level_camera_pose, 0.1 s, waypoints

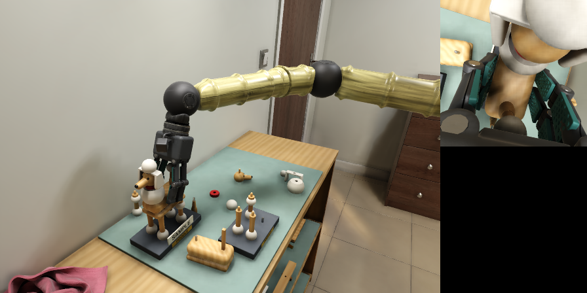R -130 408 616, -18 94 -30, -85 0 52, 54. Camera 549, 1 42 91, 100 -2 0
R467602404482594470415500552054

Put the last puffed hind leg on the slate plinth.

R467603404482594471415500553044
